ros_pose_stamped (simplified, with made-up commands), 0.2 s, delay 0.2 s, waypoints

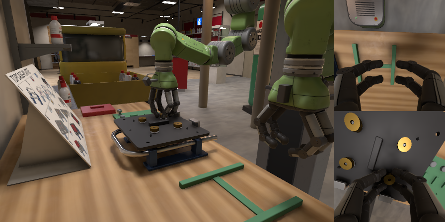R 503 -100 89, 0 0 -100, 39 -92 0, 12, tips 18 -14 147, 18 14 147, -18 14 147, -18 -14 147. L 433 311 113, 0 0 -100, -1 100 0, 24, tips 18 20 131, 18 -20 131, -18 -20 131, -18 20 130. Base. Camera 818 536 302, -44 -85 -28, -89 46 0
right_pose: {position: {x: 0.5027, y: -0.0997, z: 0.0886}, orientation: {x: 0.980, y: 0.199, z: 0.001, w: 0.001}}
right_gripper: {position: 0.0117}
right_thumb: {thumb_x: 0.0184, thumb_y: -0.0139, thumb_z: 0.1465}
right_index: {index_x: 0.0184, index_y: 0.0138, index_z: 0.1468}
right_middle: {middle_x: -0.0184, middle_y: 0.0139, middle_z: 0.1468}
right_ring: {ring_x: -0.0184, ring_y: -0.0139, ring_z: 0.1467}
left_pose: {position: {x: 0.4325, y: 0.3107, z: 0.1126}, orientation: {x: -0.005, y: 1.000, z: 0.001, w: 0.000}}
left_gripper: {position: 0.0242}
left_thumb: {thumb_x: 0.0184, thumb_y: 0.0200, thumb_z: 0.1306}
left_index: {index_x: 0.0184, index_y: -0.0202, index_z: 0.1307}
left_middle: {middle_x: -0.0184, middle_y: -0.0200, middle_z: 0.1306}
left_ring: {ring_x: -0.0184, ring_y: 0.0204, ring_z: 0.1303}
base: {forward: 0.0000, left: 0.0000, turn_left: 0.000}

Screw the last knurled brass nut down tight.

right_pose: {position: {x: 0.5028, y: -0.0998, z: 0.0886}, orientation: {x: 0.980, y: 0.199, z: 0.001, w: 0.001}}
right_gripper: {position: 0.0000}
right_thumb: {thumb_x: 0.0184, thumb_y: -0.0058, thumb_z: 0.1465}
right_index: {index_x: 0.0184, index_y: 0.0053, index_z: 0.1469}
right_middle: {middle_x: -0.0184, middle_y: 0.0060, middle_z: 0.1468}
right_ring: {ring_x: -0.0184, ring_y: -0.0060, ring_z: 0.1467}
left_pose: {position: {x: 0.4325, y: 0.3104, z: 0.1126}, orientation: {x: -0.005, y: 1.000, z: 0.001, w: 0.001}}
left_gripper: {position: 0.0253}
left_thumb: {thumb_x: 0.0184, thumb_y: 0.0208, thumb_z: 0.1301}
left_index: {index_x: 0.0184, index_y: -0.0204, index_z: 0.1309}
left_middle: {middle_x: -0.0184, middle_y: -0.0207, middle_z: 0.1305}
left_ring: {ring_x: -0.0184, ring_y: 0.0210, ring_z: 0.1304}
base: {forward: -0.0001, left: -0.0001, turn_left: 0.000}
